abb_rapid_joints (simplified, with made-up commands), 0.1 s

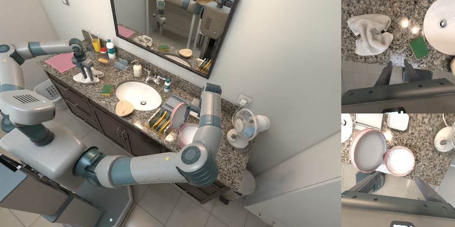R joints -15 129 14 96 127 -83 14, 509 -512 253, 0 0 -100, 0 -100 0, 128. L joints 114 55 -107 103 103 -90 54, 584 359 127, 0 1 -100, 15 -99 -1, 42. Torso joints 621. Base. Camera -23 -524 984, 58 19 -80, 44 -89 10
T_ROB_R: MoveAbsJ [-15.0,129.2,14.4,95.6,127.4,-82.8,13.5], v10, fine, tool0;
T_ROB_R: g_MoveTo 128.0;
T_ROB_L: MoveAbsJ [114.3,55.4,-107.0,102.7,103.3,-90.2,53.9], v10, fine, tool0;
T_ROB_L: g_MoveTo 42.4;
Set_torso [621.1];
Set_base [0.0,0.0,0.0];

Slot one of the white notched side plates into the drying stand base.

T_ROB_L: MoveAbsJ [115.1,54.4,-107.3,114.4,104.5,-87.1,70.0], v500, fine, tool0;
T_ROB_L: g_MoveTo 36.4;
Set_base [-0.1,-0.1,0.0];
